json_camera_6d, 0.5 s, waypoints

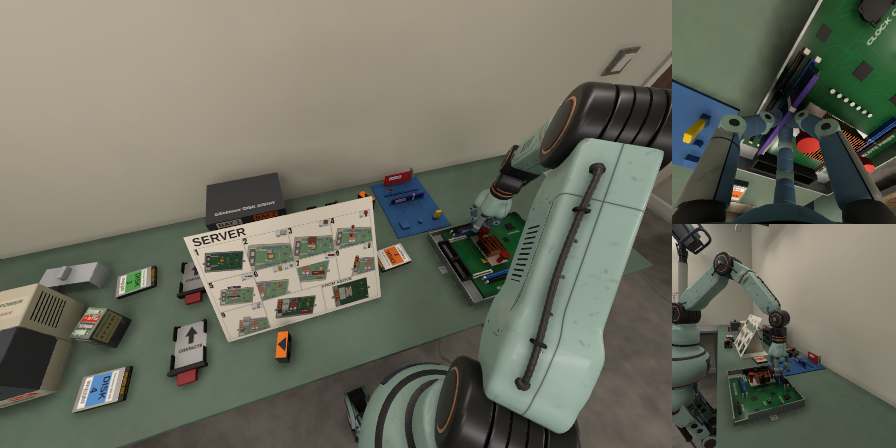R 457 7 813, 0 62 78, 29 75 -59, 0, tips 0 -10 145, 4 5 145, -6 5 144. Base. Camera 695, 0 -61 -79
{"arm": {"position": [0.457, 0.007, 0.813], "rotation": [0.956, -0.230, 0.184, 0.294, 0.748, -0.595], "gripper": 0.000, "thumb": [0.000, -0.010, 0.145], "index": [0.004, 0.005, 0.145], "middle": [-0.006, 0.005, 0.144]}, "base": [0.000, 0.000, 0.000]}

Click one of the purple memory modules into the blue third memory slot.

{"arm": {"position": [0.457, 0.008, 0.815], "rotation": [0.956, -0.229, 0.185, 0.294, 0.748, -0.595], "gripper": 0.050, "thumb": [0.000, 0.024, 0.116], "index": [-0.034, -0.020, 0.098], "middle": [0.031, -0.018, 0.102]}, "base": [0.000, 0.000, 0.000]}
